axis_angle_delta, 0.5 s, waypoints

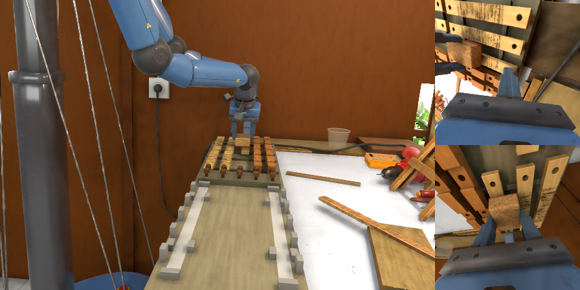R 498 93 86, 9 41 -91, -98 21 0, 50. L 537 208 70, -10 -44 -89, 20 87 -45, 0. Base. Camera 241 -1128 349, 13 96 -24, 99 -13 4

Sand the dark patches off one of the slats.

right position: 0.5 2.3 -1.1; rotation: 0.07 0.15 -0.99 0.5; gripper: 4.0
left position: 0.0 0.0 -0.9
base: 0.0 0.0 0.0
